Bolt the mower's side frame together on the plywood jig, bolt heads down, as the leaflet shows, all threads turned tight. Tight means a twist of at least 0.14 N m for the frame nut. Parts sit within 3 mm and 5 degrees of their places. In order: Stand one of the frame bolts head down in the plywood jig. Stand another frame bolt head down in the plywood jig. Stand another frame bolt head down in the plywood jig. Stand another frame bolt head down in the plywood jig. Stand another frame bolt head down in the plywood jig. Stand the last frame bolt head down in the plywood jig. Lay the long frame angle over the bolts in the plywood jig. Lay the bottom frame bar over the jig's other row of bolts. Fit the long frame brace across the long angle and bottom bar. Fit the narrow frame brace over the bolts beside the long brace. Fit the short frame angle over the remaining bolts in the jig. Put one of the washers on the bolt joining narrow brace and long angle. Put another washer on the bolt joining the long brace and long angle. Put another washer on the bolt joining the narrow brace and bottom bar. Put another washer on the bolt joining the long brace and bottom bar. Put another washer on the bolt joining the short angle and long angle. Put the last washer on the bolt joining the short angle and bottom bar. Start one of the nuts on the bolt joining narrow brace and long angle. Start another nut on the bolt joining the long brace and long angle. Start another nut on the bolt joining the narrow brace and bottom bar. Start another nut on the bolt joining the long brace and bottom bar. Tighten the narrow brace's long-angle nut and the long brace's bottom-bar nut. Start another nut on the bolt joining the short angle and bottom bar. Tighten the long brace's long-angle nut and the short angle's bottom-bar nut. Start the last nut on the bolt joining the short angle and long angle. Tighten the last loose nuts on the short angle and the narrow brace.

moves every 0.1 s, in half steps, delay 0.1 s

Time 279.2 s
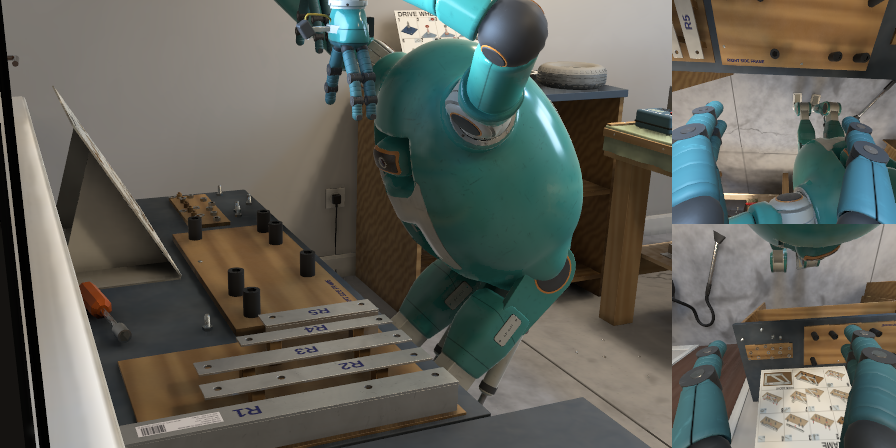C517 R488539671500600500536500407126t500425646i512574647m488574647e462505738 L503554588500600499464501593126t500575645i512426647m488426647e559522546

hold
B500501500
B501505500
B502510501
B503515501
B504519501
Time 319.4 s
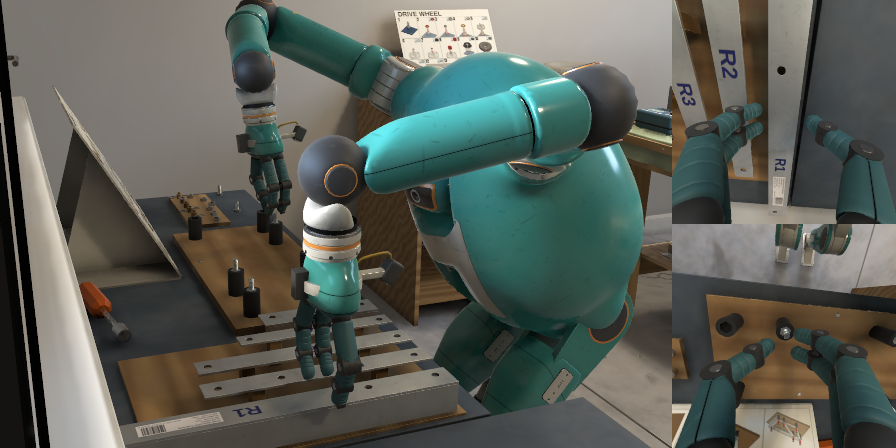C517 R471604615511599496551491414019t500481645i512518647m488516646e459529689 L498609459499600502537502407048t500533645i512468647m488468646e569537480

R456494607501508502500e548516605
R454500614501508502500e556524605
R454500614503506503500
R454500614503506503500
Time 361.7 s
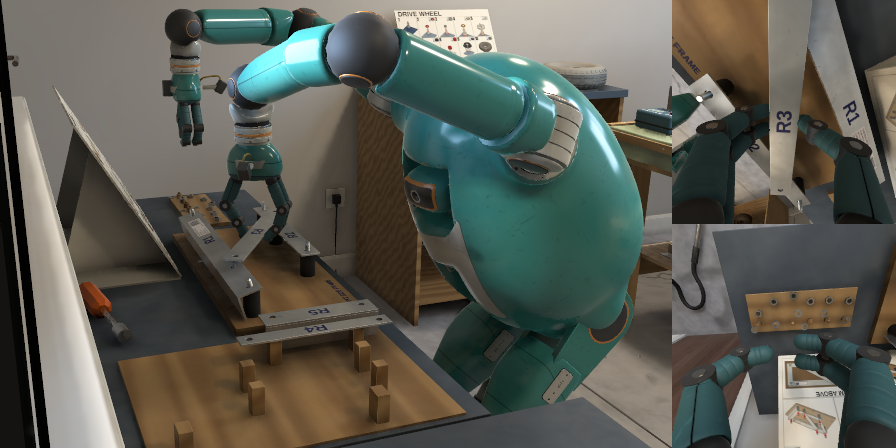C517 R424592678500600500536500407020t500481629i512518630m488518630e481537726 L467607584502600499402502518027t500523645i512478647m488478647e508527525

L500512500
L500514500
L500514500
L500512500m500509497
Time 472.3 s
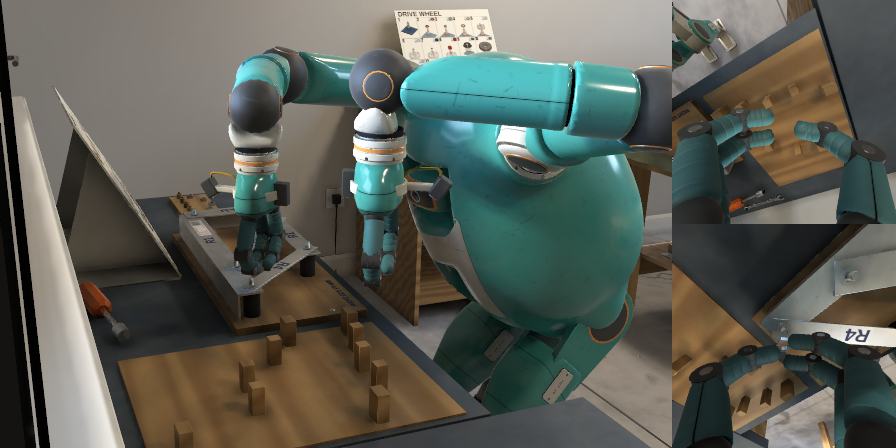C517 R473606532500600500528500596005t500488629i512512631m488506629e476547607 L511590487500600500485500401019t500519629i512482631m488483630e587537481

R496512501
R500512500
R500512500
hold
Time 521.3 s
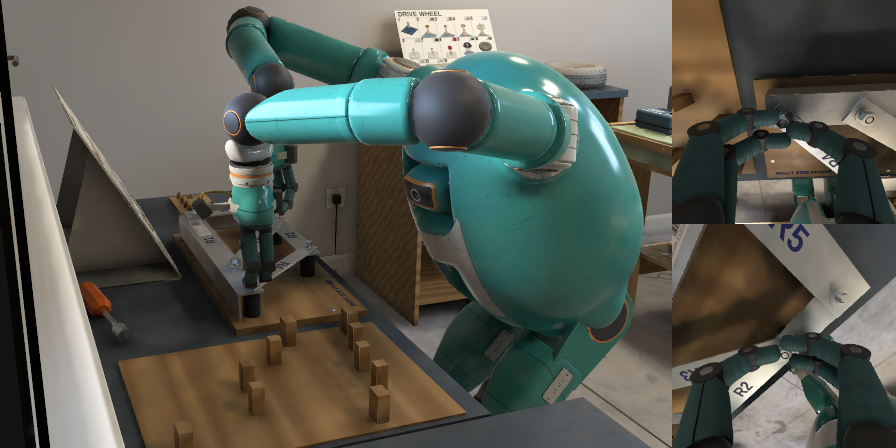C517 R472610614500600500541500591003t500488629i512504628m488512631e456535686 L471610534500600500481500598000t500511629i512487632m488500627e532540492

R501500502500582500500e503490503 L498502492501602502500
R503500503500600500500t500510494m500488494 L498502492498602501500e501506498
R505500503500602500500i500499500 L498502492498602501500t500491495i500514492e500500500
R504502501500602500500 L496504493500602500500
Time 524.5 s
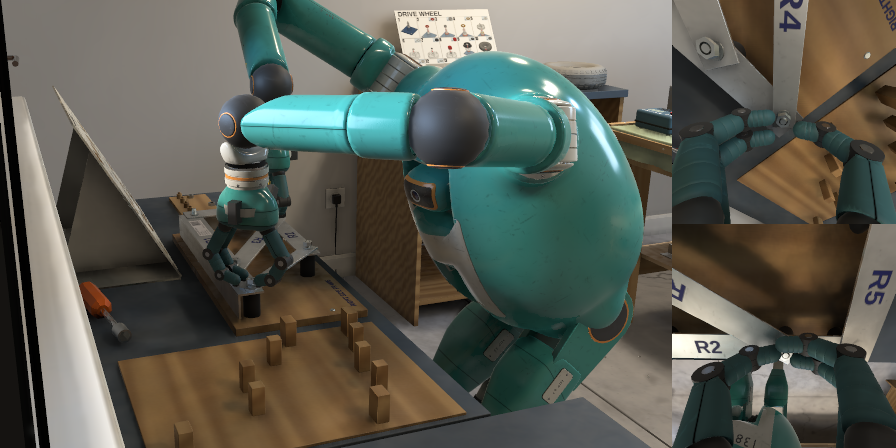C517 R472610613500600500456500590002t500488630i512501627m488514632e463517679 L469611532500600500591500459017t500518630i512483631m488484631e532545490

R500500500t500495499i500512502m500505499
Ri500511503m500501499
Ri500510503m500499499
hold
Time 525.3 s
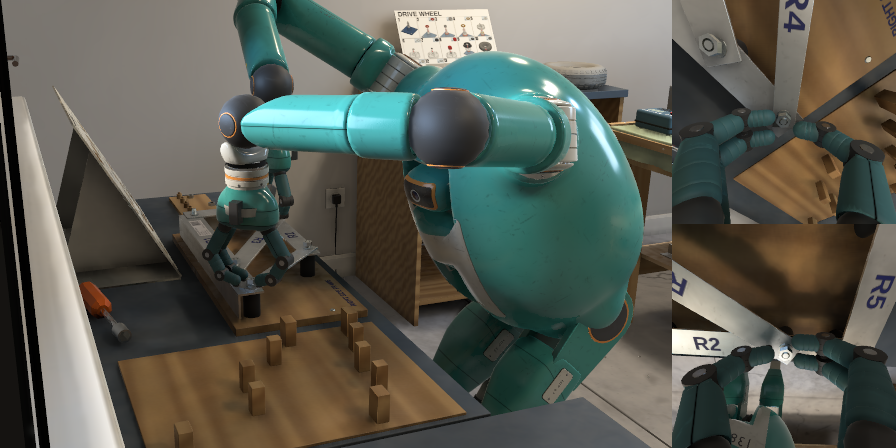C517 R472610613500600500452500588017t500482629i512515630m488517631e462518679 L469611532500600500593500463017t500518630i512483631m488484631e532545490

R503500497500394500500 L505500503500394500500e504486501
R504500499500394500500 L503502503499392498500
R504500499500392500500e495512504 L503500503502392499500
R502500501501392502500 L503500503500392500500
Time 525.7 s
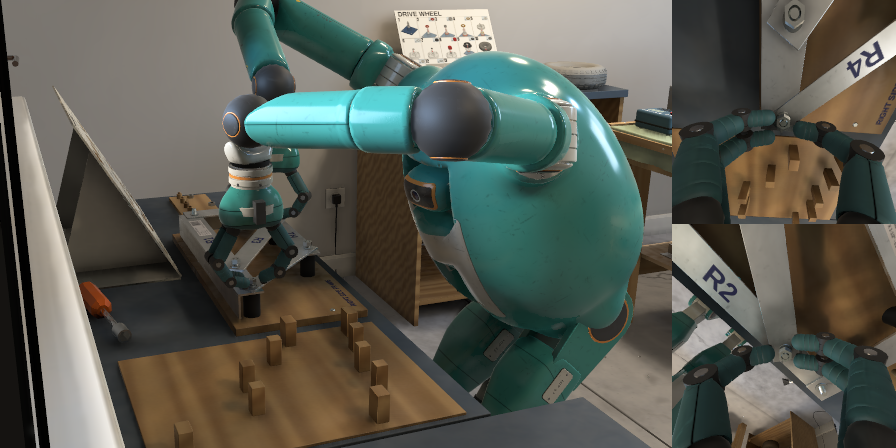C517 R473610613500600500404500527017t500482630i512516630m488517631e461521680 L470611533500600500592500540017t500518630i512483631m488484631e532543491

R504500501501394502500 L503500503500394500500e501492502
R505500503502394499500 L502500506500392500500
R503500503502394499500e495510506 L499500504499392498500e497488505
R501500504500394500500 L499500504501394498500
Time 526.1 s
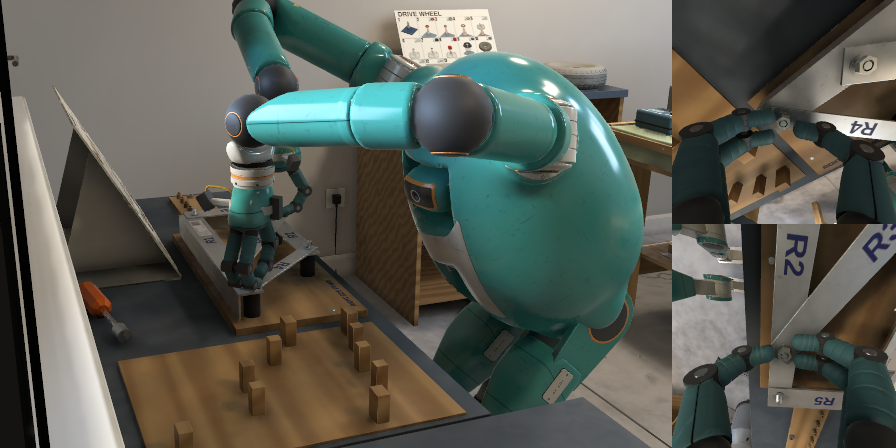C517 R474610613500600500419500441017t500482630i512516630m488517631e459524681 L471611534500600500524500597017t500518630i512483631m488484631e532541491

R501500504500392500500e497510509 L499500504500392500500
R502502506502392499500 L497500505500392500500
R501500504502392499500 L497500503500392500500
R499500504500394500500e498510507 L496502501500394500500e498488507
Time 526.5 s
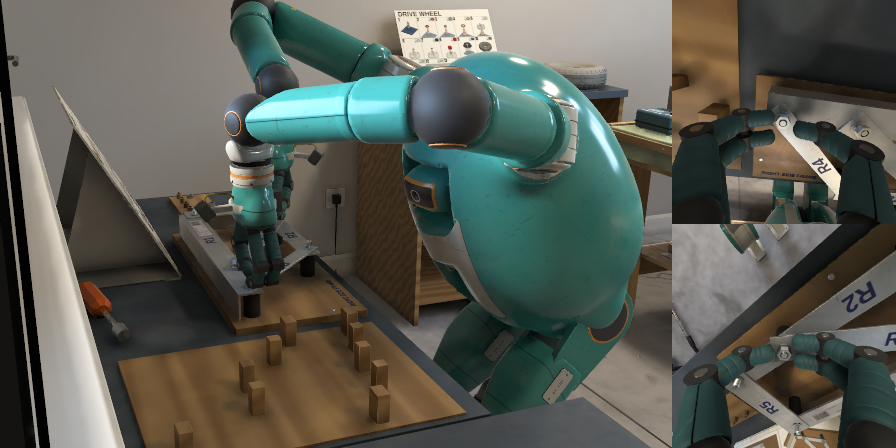C517 R475611614500600500487500401017t500482630i512516630m488517631e459526683 L470611535500600500446500584017t500518630i512483631m488484631e532539492

R497500505500394500500 L497500503500394500500
R497500505500394500500 L497498503499394498500
R497500503500394500500e498510507 L496500501501392498500
R496500501501394502500 L496500499500392500500
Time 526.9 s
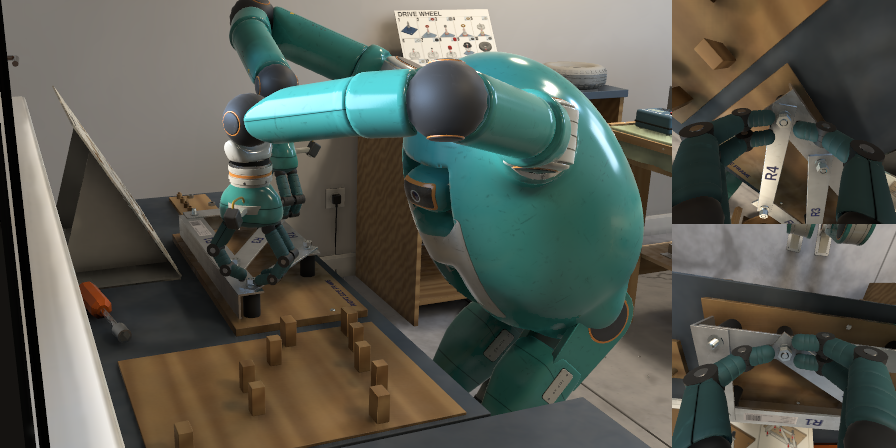C517 R474611615500600500563500422017t500482630i512516630m488517631e458530685 L470611535500600500402500520017t500518630i512483631m488484631e531537493

R496500501501394502500 L495500497500394500500e498486507
R496500501502394499500 L495500497500394500500
R494500502502392499500e498506501 L496500499500392500500
R496500499500394500500 L497502497501394498500
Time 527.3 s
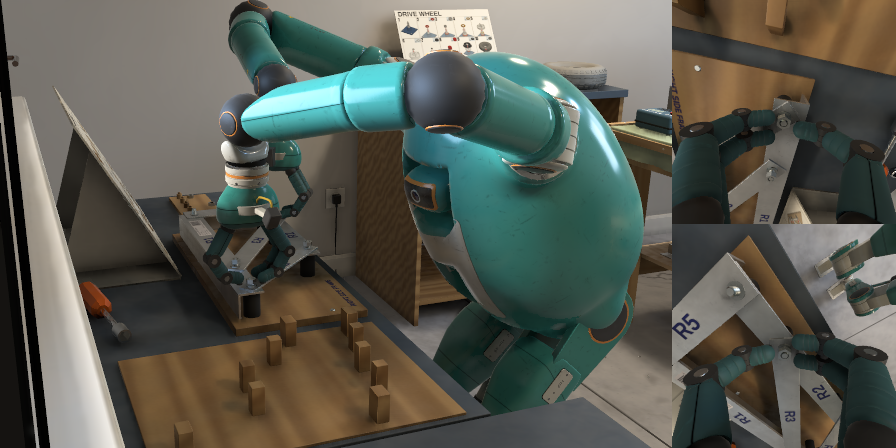C517 R473610615500600500600500491017t500482630i512516630m488517631e457532686 L469611535500600500419499442017t500518630i512483631m488484631e530535494

R497500497500394500500 L499500496501394498500
R497502497502392499500e497508497 L501500496500392500500e501486504
R497500497501400502500t500505500i500497501m500495500 L499498496500400500500t500495500i500504500m500504500
R498498499500440500500i500496501 L499500498500438500500i500505500m500505500
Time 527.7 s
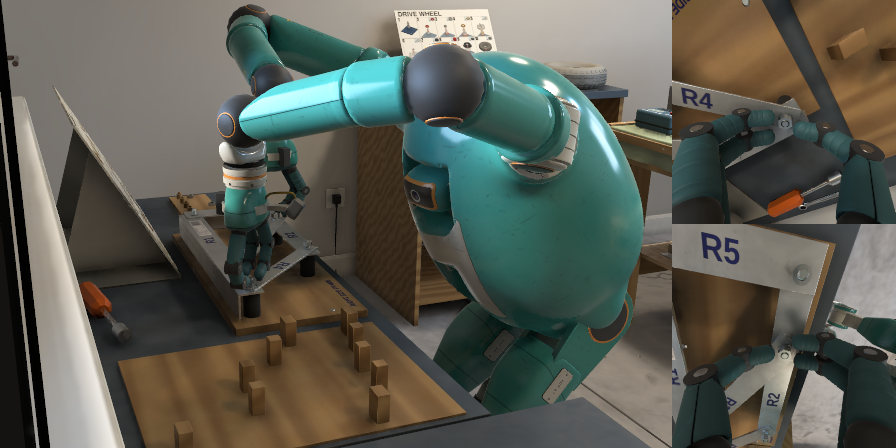C517 R473611615500600500575500566017t500482630i512516630m488517631e456534686 L468611534500600500486500401017t500518630i512483631m488484631e530533495

R498500501500480500500t500505500m500495500 Lt500495500i500505500m500505500
Rt500504500i500495500m500494500 L500500500t500501500i500505500m500505500
R502500499500500500500t500504500i500495500m500499500 L502500499500500500500i500505500m500505500
Rt500498500i500495500 Li500501500m500505500
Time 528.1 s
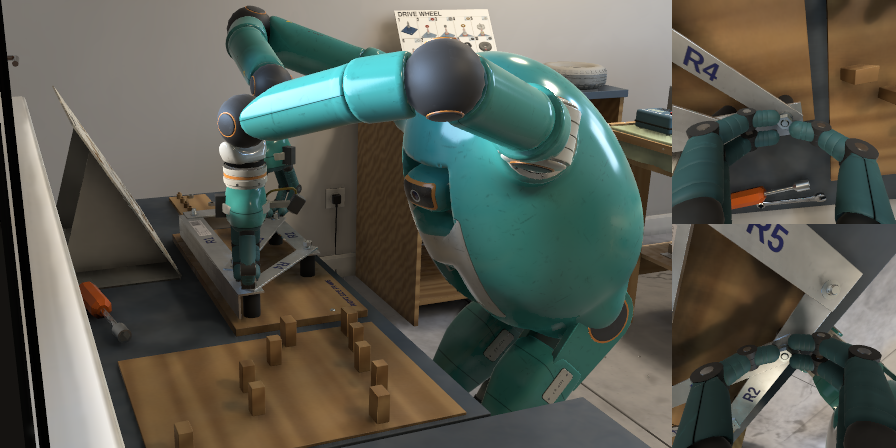C517 R472610615500600500554500584008t500487630i512512631m488512631e456534686 L468611534500600500513500401008t500514630i512488631m488489631e531532496

Rt500498499i500495500 Lm500505500
R500502500t500502498i500499499m500496498 Lt500497499i500502499m500501499
Rt500507496i500497497m500493497 Lt500494497i500506497m500502498
Rt500509495i500497496m500492496 Lt500494497m500502498
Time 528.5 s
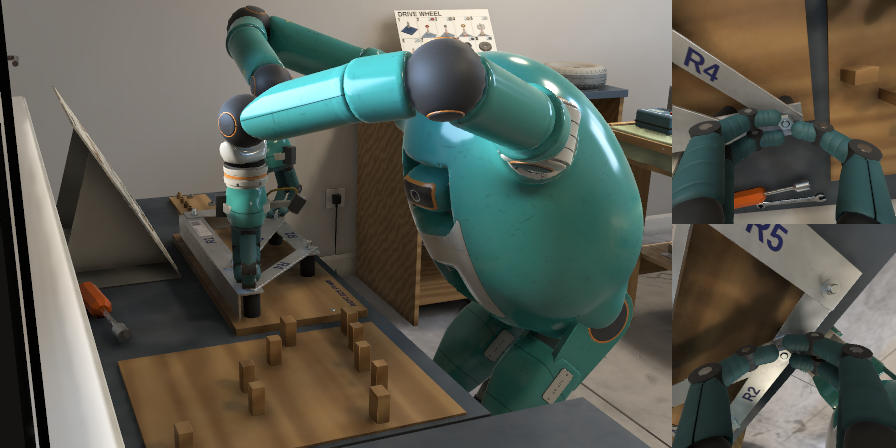C517 R472610615500600500554500584006t500486630i512506631m488512631e456534686 L468611534500600500513500401007t500515630i512489631m488494631e531532496

R500500500500506500500t500505498i500499499m500495498 L500500500500506500500
R501500502500544500500 L499500502500544500500t500494497i500507497m500503499
R503500503500586500500m500494497e504490499 L499500504500586500500
R503500503500604500500 L501500504500606500500t500494497i500508497
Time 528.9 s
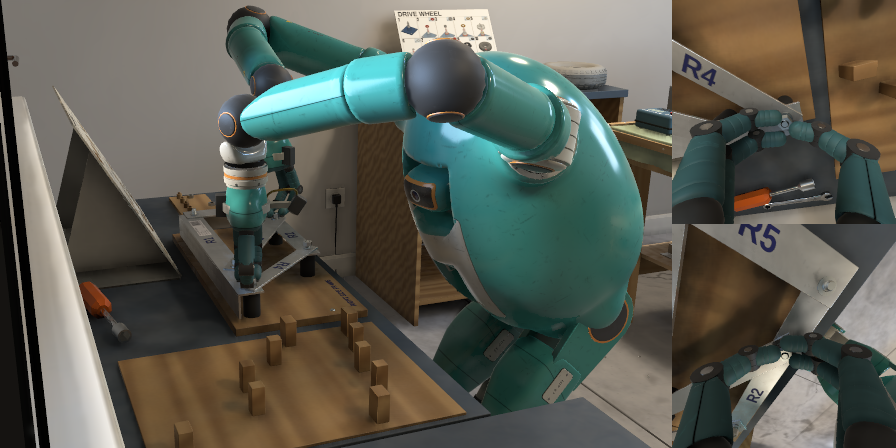C517 R472610615500600500565500576003t500488630i512505628m488512631e456534686 L468611534500600500500500400004t500513629i512490631m488496629e530533495

R505500503498606501500t500505497i500499500m500493497 L501500504500608500500t500493496i500508496m500502499e499506498
R504500501498606501500t500506496i500499499m500492496e504490499 L501500504500608500500t500492496i500509496m500502499
R504500501500606500500t500507495i500498498 L503500503501608502500t500491495i500510495m500503499
R504500499500606500500t500508495i500497498m500491495e504486493 L505500503501608502500t500490494i500511494m500503498
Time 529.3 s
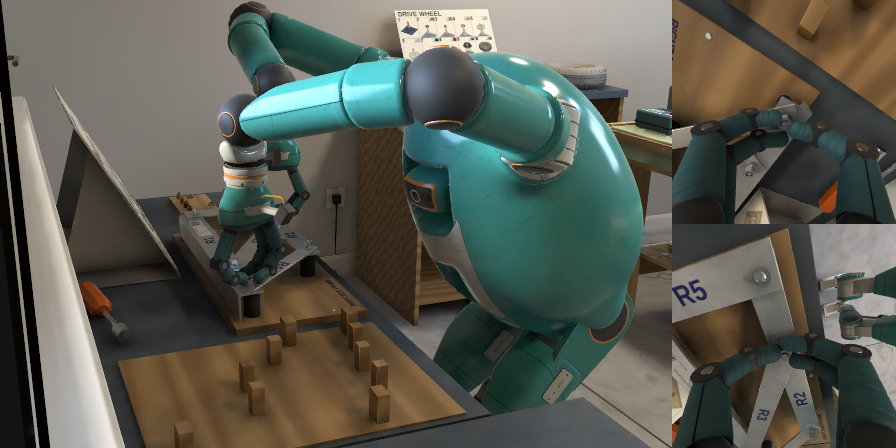C517 R473610615500600500600500506003t500488630i512505629m488512631e457532686 L468611535500600500428500431002t500513630i512490631m488498628e530534495

R503500497500608500500t500509494m500490494 L505500503500610500500
R503500497498608501500m500489494 L504500501500608500500t500489494i500512494m500502499e501510496
R503500497498606501500t500510494i500498499m500488494 L504500501500608500500
R503500495500606500500e503486489 L506500498498608501500
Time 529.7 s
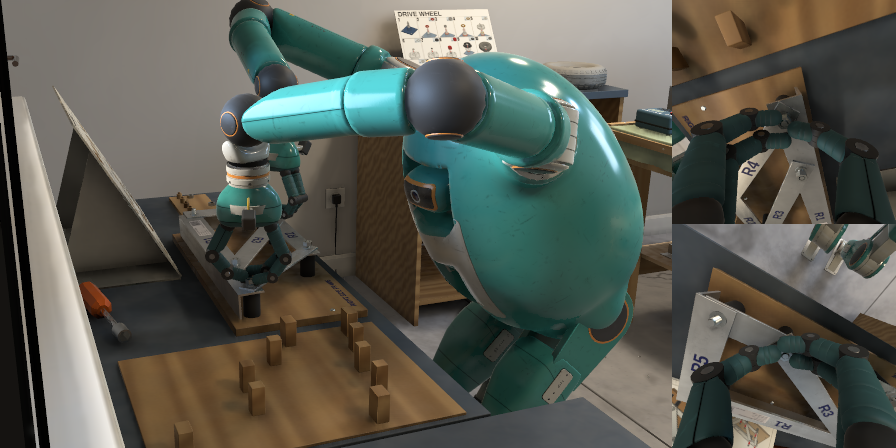C517 R474611615500600500573500432002t500489629i512502627m488513631e458529685 L469611535500600500400500506000t500512630i512490631m488501626e531537493

R503500495499606498500 L506502498501608502500
R500500494498608501500 L505502496501610502500e505508494
R500502494498606501500 L503502495500608500500
R498502494500606500500e503486491 L503502495498608501500
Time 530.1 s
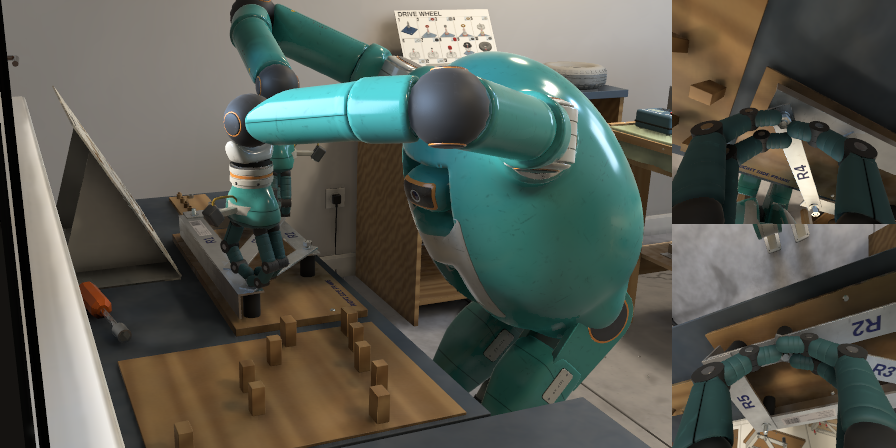C517 R475611614500600500502500400001t500489630i512501626m488513632e458527683 L470611535500600500437499577000t500512630i512490631m488501627e532539492

R496502495499606498500 L502502493498608501500
R496500495500608500500e504486493 L500500494500608500500e501504498
R494502495498606501500 L498502494500608500500
R495502497498606501500e507486494 L498502494501608502500
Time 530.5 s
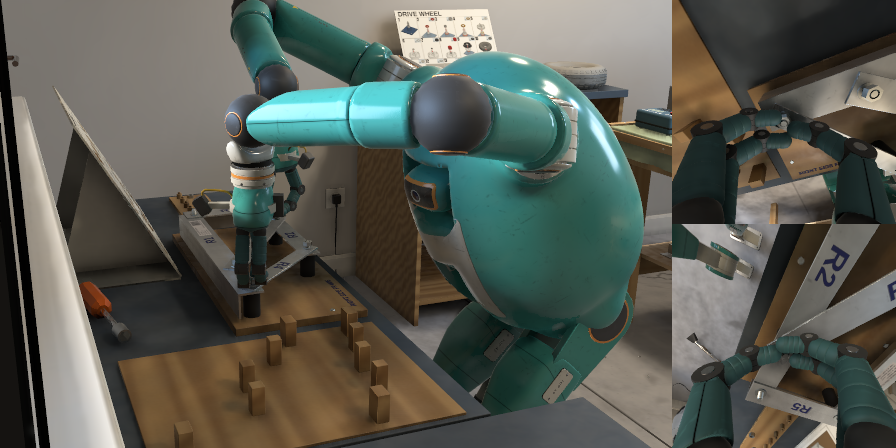C517 R475611613500600500429500430001t500489630i512501626m488513632e459524681 L471611534500600500513500599000t500512630i512490631m488501627e532541491

R495502497500606500500 L496502495500608500500
R493502498500608500500 L496502495498608501500e496506501
R494502500500608500500e507486496 L494500495501608502500
R494502502498606501500 L495500497501608502500
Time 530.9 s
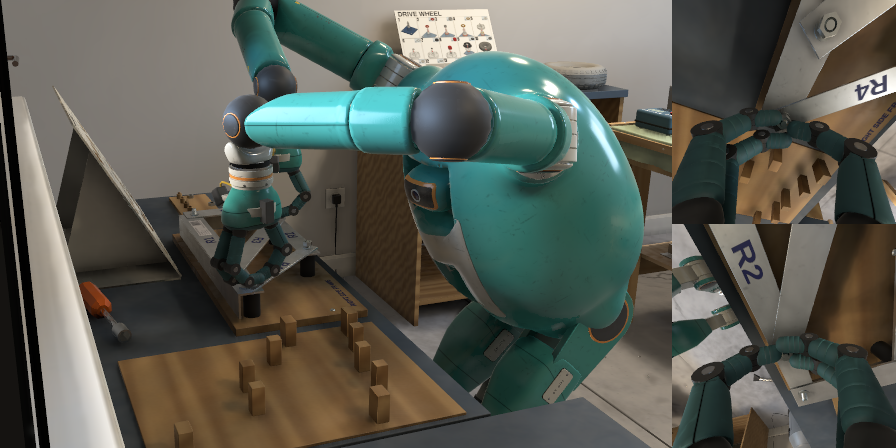C517 R474611613500600500400500493001t500489630i512501626m488513632e460522680 L471611533501600500575499566000t500512630i512490631m488501627e532543491

R494502502500606500500 L493502498501608502500
R495502504499606498500e508484498 L494502500500608500500e494504502
R497502503498598501500t500507496m500490495 L494502500500600500500t500492495i500510496
R499502502500562500500t500503499m500496499 L496500501501564502500t500497499i500504499
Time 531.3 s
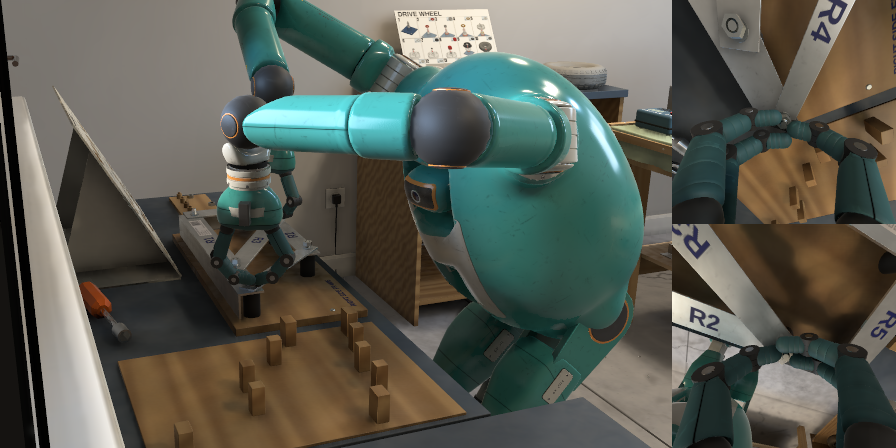C517 R473611613500600500426500567001t500489630i512501626m488513632e462518679 L470611533500600500600500491000t500512630i512490631m488501627e532545490

R501500502500524500500t500499500i500501500m500501500 L498500501501524502500t500501500i500499500m500499500
R500502500500504500500t500498500i500502500m500502500 Lt500502500i500498499m500498500
R500502500t500496500i500504501m500504500 Lt500504499i500497499m500496500
Rt500495500i500505501m500505500 L500502500500498500500t500505499i500496499m500495500
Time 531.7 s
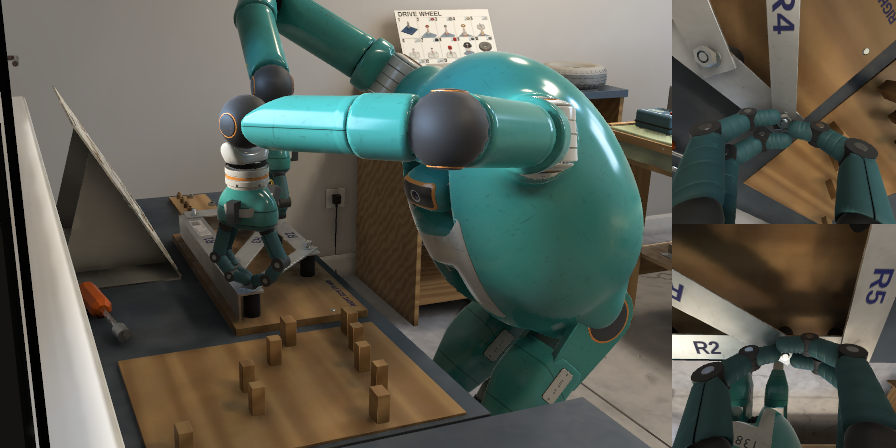C517 R472611613500600500456500590002t500488630i512501626m488514632e463517679 L469611533500600500588500453002t500513630i512488632m488500627e532545490

Rt500494499i500511502m500505499 Lt500506499i500494499m500487502
Rt500497500i500511503m500501499 Lt500503500i500496499m500487503
Rt500499500i500509503m500499499 Lt500501500i500499500
Ri500505502 Lt500499500m500494502
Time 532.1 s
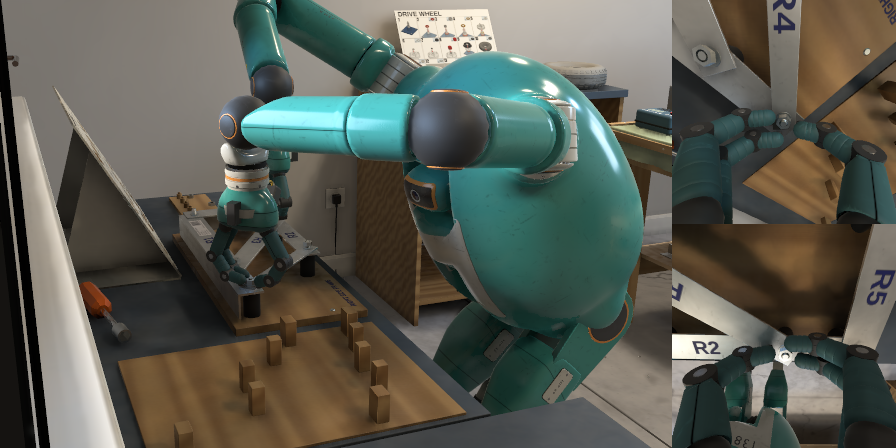C517 R472611613500600500456500590015t500482629i512510628m488518631e463517679 L469611533500600500589500454015t500519629i512483631m488490628e532545490

Ri500503501 Li500501500
R500500500500492500500 L500500500500492500500
R502500499500454500500 L502500499500456500500m500499501
R504500499500414500500e494510502 L504498501499418498500e503490503
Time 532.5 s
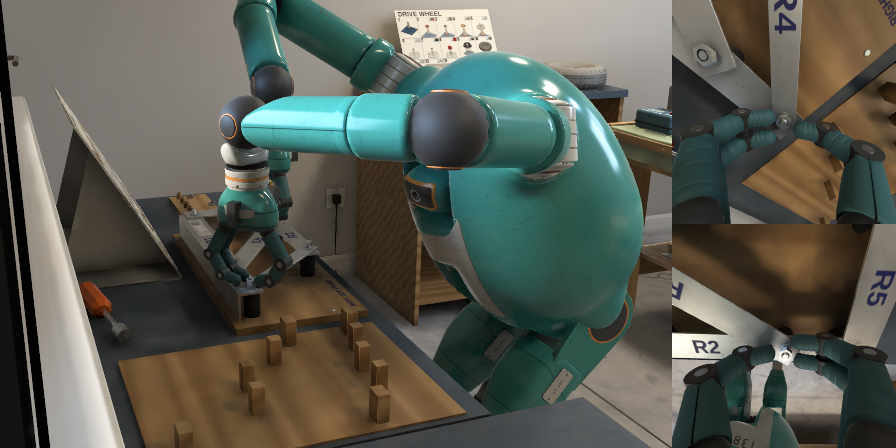C517 R472611613500600500454500589017t500483630i512516630m488517631e463517679 L469611533500600500590500456017t500518629i512483631m488484630e532545490

R503500497500396500500 L504498501499398498500
R503500497500394500500 L504500501500396500500
R502500499502394499500e494512502 L504502501500396500500
R504500501502394499500 L503500503500394500500e502490501
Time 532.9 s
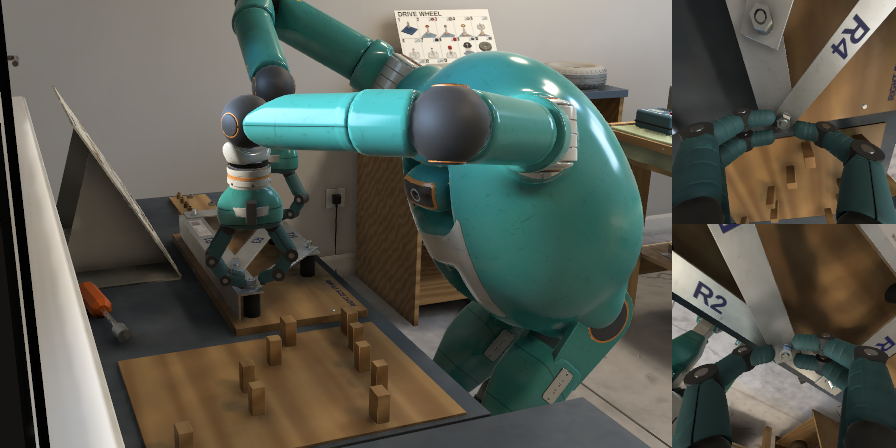C517 R473611613500600500407500537017t500483630i512516630m488517631e461521680 L470611533500600500597500524017t500518629i512483631m488484631e532544490

R504500501501394502500 L503500503500394500500
R504500501500394500500 L503500503500394500500
R503500503500392500500e495510506 L502500506502394499500e499488504
R503500503500392500500 L501500504501394498500
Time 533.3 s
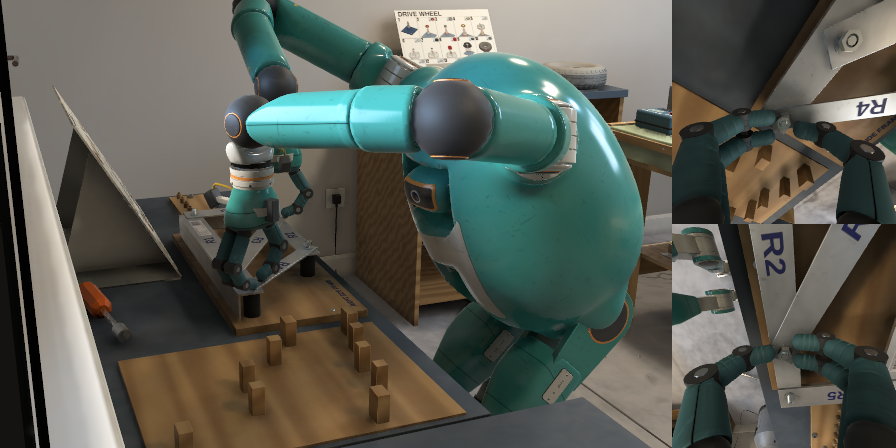C517 R474611613500600500409500458017t500483630i512516630m488517631e459524681 L471611534500600500551500586017t500518629i512483631m488484631e532542491

R503500503500392500500 L499500504499394498500
R501502504502392499500e495512506 L499502504499394498500
R499500504502394499500 L497500505500396500500
R501500504500394500500 L497500505500394500500e497490505
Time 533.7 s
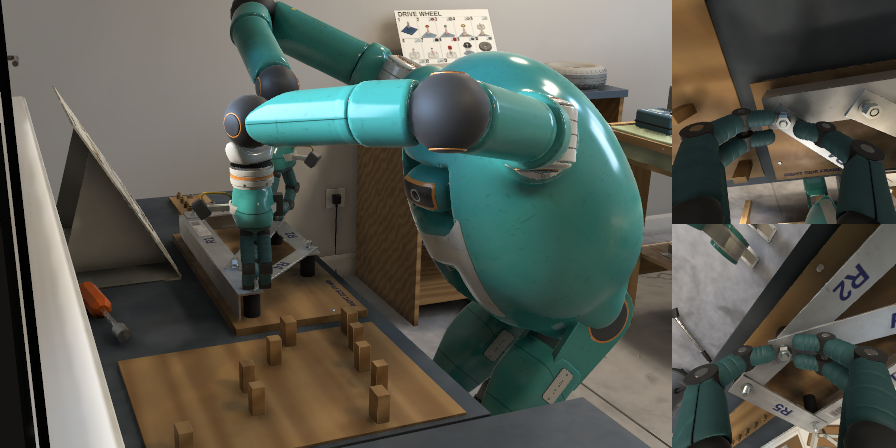C517 R475611614500600500468500405017t500483630i512516630m488517631e459526682 L471611535500600500474500596017t500518629i512483631m488484631e532540492

R500500506500392500500 L497500503500394500500
R497500505500392500500e500506506 L497500503500394500500
R497500503502394499500 L496500501500394500500
R496498501501392502500 L496500501499394498500e496486507
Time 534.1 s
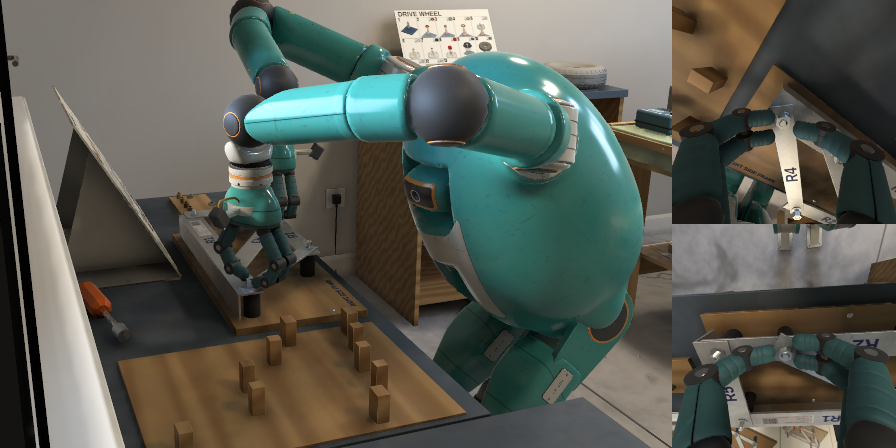C517 R475611615500600500537500407017t500483630i512516630m488517631e458529684 L470611535500600500418500557017t500518629i512483631m488484631e531539493

R497500503500392500500 L496500501501394498500
R497502503502394499500 L496498499500396500500
R496500501500394500500e499508502 L495500497500396500500e498488507
R496500499500392500500 L495500497500394500500
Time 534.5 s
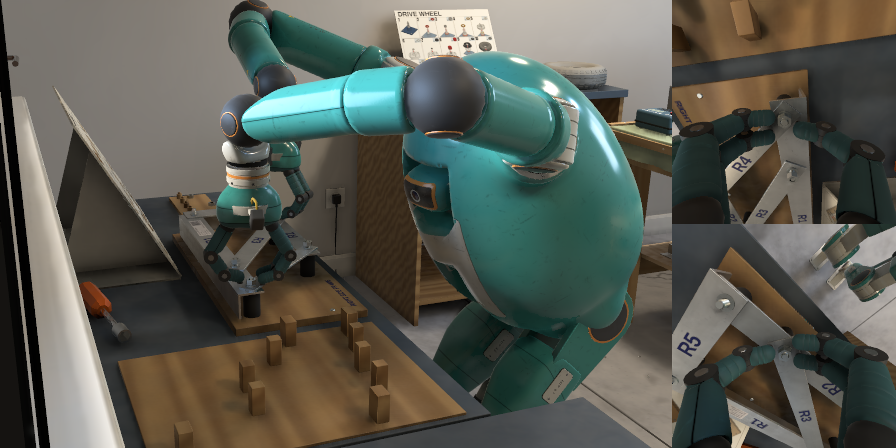C517 R474611615500600500596500473017t500483630i512516630m488517631e457532685 L469611535500600500404500471017t500518629i512483631m488484631e531536494

R496500499501392502500 L498500499499394498500
R496500499501394502500e498508499 L499500498501396498500
R497500497502394499500 L499500496500396500500
R497500497502400499500t500505500i500496501m500495500 L498500494500402500500t500496500i500504500m500504500
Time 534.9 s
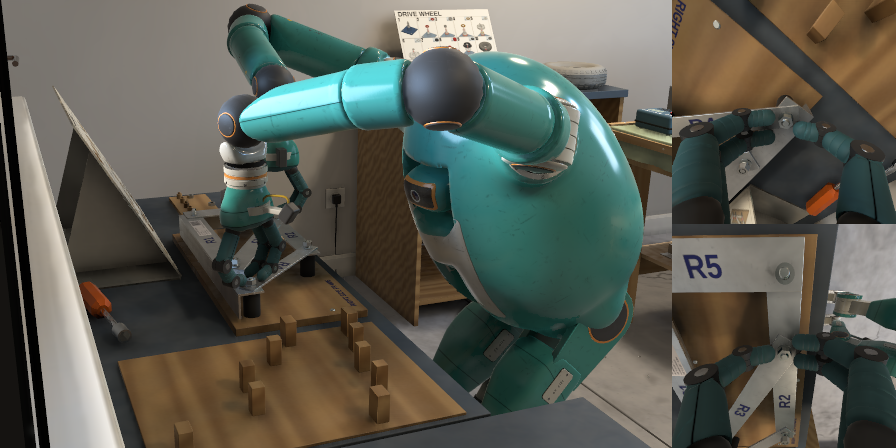C517 R473611615500600500586500550017t500483630i512516630m488517631e457533686 L468611535500600500453500412017t500518629i512483631m488484631e530534495

R498500499500438500500 L499500496500438500500t500495500i500505500m500505500
Rt500505500i500495500m500495500e502498499 L499500498t500495500i500505500m500505500
R500500500500496500500t500504500i500494500m500494500 Lt500496500i500505500m500505500e499492504
Rt500501500i500494500m500499500 L501500502500500500500t500502500i500505500m500505500
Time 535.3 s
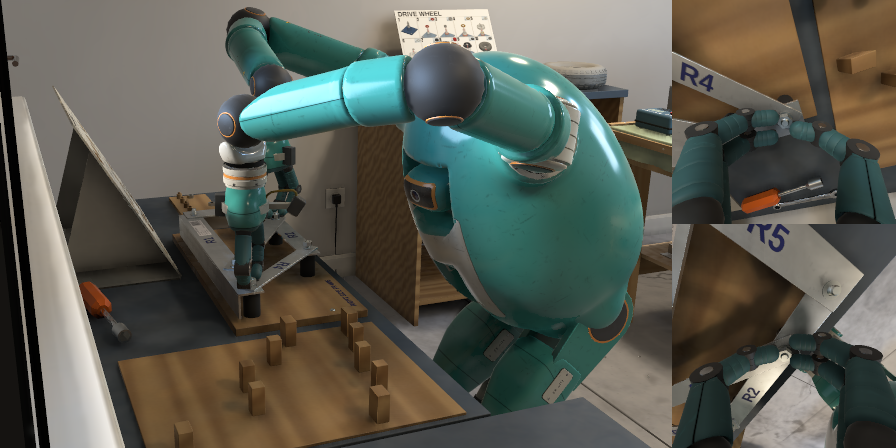C517 R472611615500600500554500584009t500487630i512513631m488513631e456535686 L468611534500600500499500400009t500514630i512487631m488488631e530533495

Rt500498500i500495500 L501500502i500500499m500505500
Rt500500499m500498499 Lm500505499
Rt500504497i500498498m500495497 Lt500497499i500502499m500501499
Rt500508495i500496496m500492496 Lt500493497i500506498m500503498
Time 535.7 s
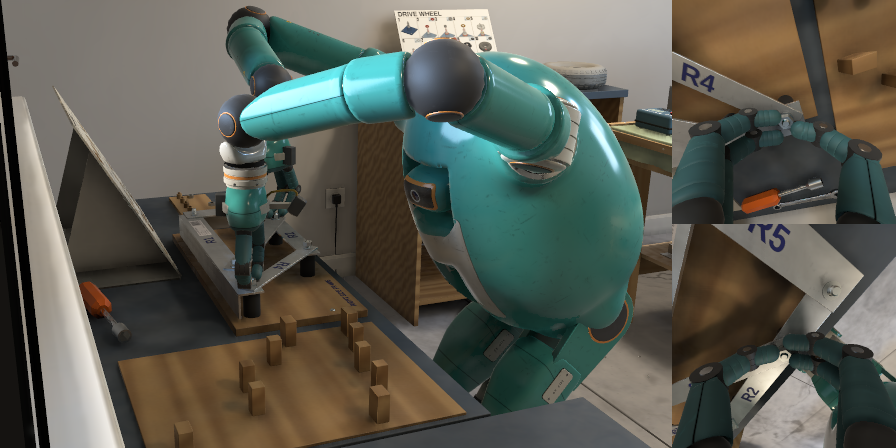C517 R472611615500600500553500585006t500487630i512507631m488512631e456534686 L468611534500600500499500400008t500515630i512489631m488493631e530532496

Rt500510494i500494496m500490495 Lt500489494i500509496m500505496
R500500500500508500500i500495497 L500500500500508500500t500490494i500509495
R502500501500544500500t500510494m500489494 L501500502500544500500t500490494i500511495m500505497
R503502503500584500500t500510494i500498499m500488494e504488499 L501500504500582500500t500490494
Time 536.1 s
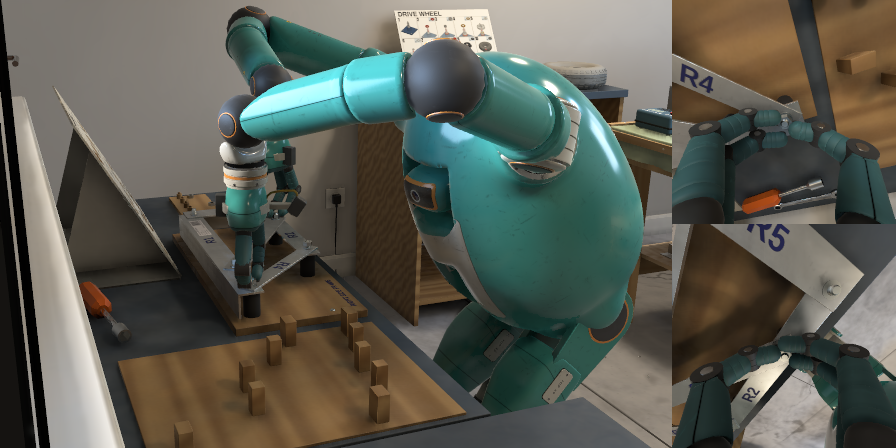C517 R472611615500600500554500584002t500488629i512503627m488512631e456534686 L468611534500600500498500400003t500513629i512489631m488497628e530532496

R505502503500604500500 L501500504500602500500m500502500
R505502503500606500500t500510494 L501500504500604500500t500489494i500512494
R504502501498608501500e504490499 L501502504500606500500i500513494
R504502501498606501500 L503502503501606502500e501504498
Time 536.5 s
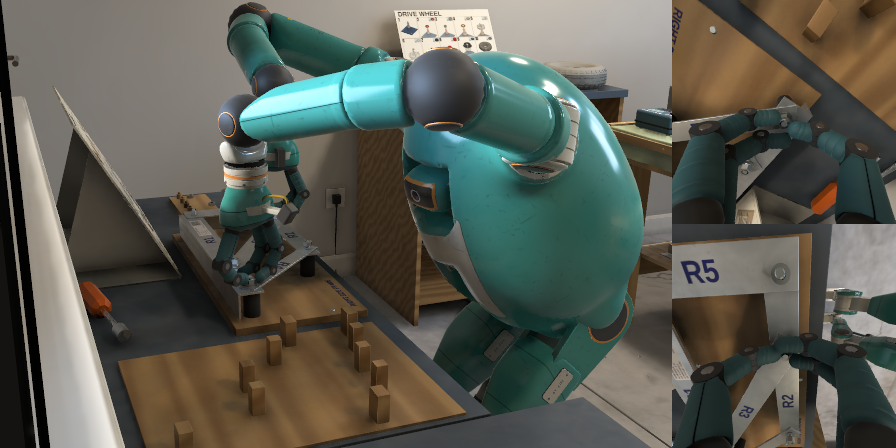C517 R473611615500600500596500527001t500489630i512500626m488512632e457533686 L469611535500600500433500426001t500512630i512488631m488500626e530535495

R506502498500606500500 L503502503501606502500
R505502496500608500500 L505502503501606502500
R503502497500608500500e502490493 L504502501500606500500
R503502495498608499500 L504502501500606500500
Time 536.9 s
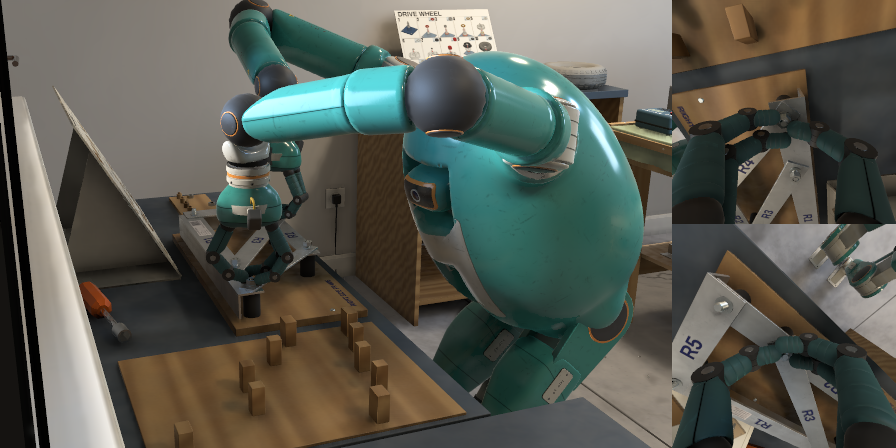C517 R474611615500600500586500450001t500489630i512500626m488513632e457530685 L469611535500600500400500496001t500512630i512488632m488500627e531537493

R503502495498608499500e504488493 L504502499501606502500e503506495
R501502496500608500500 L504502499501606502500
R500502494500606500500 L503502497501606502500i500514492
R498502494500606500500e503486491 L501502498500606500500
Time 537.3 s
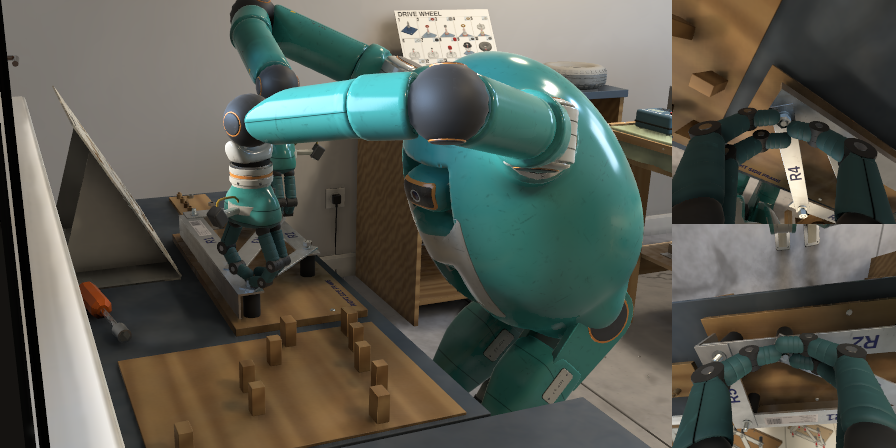C517 R475611615500600500532500405001t500489630i512500626m488513632e458528683 L470611535500600500421500561000t500512630i512488632m488500627e532539492

R498502494500606500500 L501502496498606501500
R496502495498608501500 L501502496500606500500e501506498
R496502495498608501500 L499502496500606500500
R495502497500608500500e505486494 L499502496500606500500
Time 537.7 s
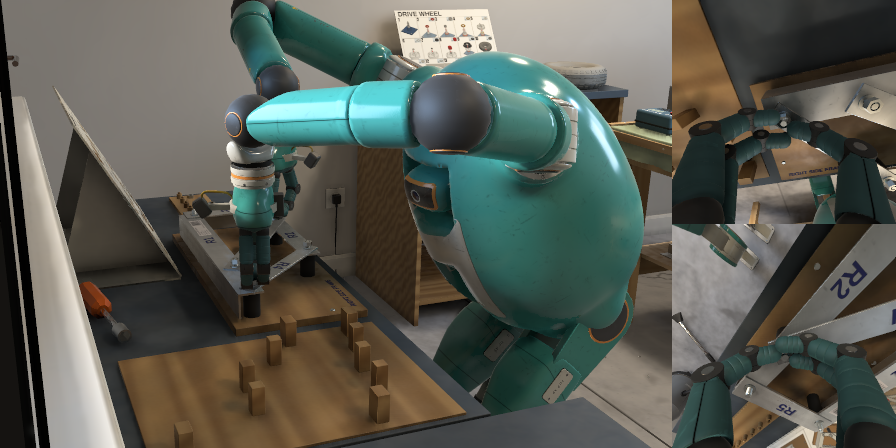C517 R475611613500600500446500416001t500489630i512500626m488513632e459525682 L471611534500600500499500600000t500512630i512488632m488500627e532541491

R495502497500608500500 L499502496500606500500
R493502498498608501500 L497502497500606500500e503502497
R494502500498606501500 L497502497500604500500
R494502502500606500500e507484496 L495502497500604500500
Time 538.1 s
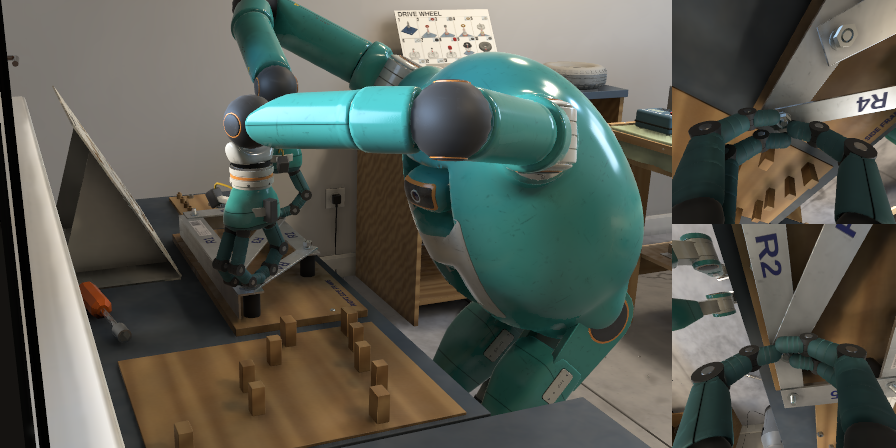C517 R474611613500600500402500482001t500489630i512500626m488513632e460523680 L470611533500600500571500570000t500512630i512488632m488500627e532542491

R494502502499608498500m500487492 L496502499500606500500
R495502504498608501500 L496502499500606500500
R495502504498608501500e508484498 L496502499500608500500e499506502
R497502505500600500500t500507496m500490495 L496502501500600500500t500493496i500511494
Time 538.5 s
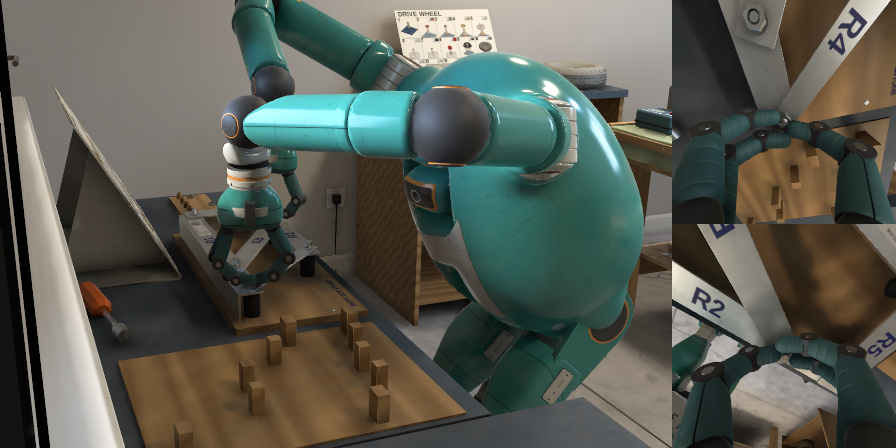C517 R473611613500600500419500559001t500489630i512500626m488513632e461520680 L470611533500600500600500499000t500512630i512488632m488500627e532545490

R499502502500562500500t500502499m500496499 L496502501500562500500t500498499i500504498
R501502502500522500500t500499500i500501500m500501500 Lt500501500i500499500m500499500
Rt500498500i500502500m500502500 Lt500502500i500498500m500498500
Rt500496500i500504500m500504500 Lt500504500i500496500m500496500
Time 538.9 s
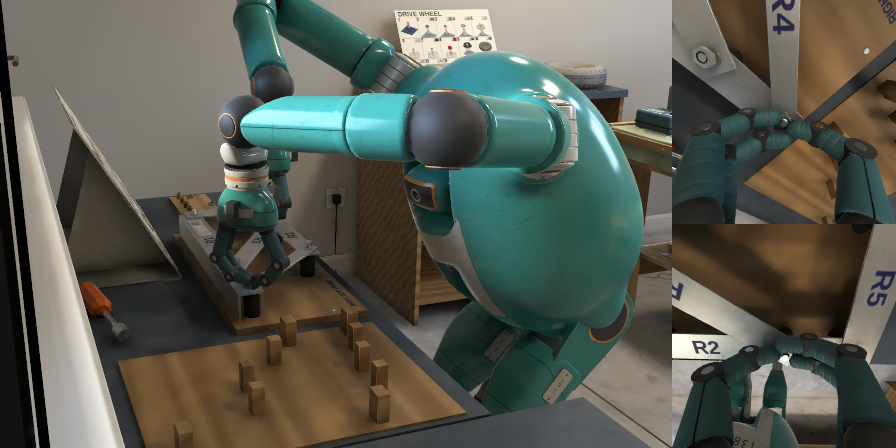C517 R472611613500600500456500590001t500489630i512500626m488513632e462518679 L469611533500600500588500453001t500512630i512488632m488500627e531545491

Rt500495500i500505500m500505500 Lt500505500i500495500m500495500
R500500500t500494500i500512503m500507500 Lt500506499i500494499m500488502
Rt500497500i500511503m500502499 Lt500503499i500498499m500488503
Ri500510503m500499499 Lt500500499m500490503
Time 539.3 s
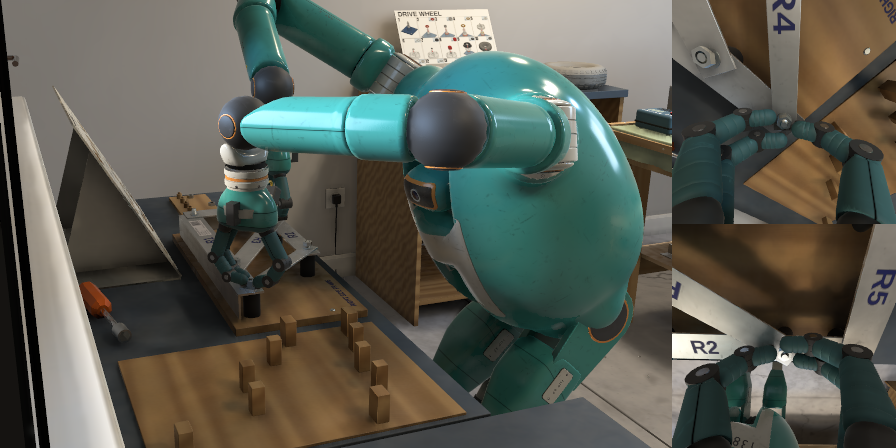C517 R472611613500600500455500589011t500483630i512506627m488517632e462518679 L469612533500600500588500453011t500517630i512483632m488495627e531546491

Lt500499500i500501500m500494502
Li500501500
R500500500500492500500i500501501 L502500499500492500500
R501500498500456500500i500501501 L502500499500456500500
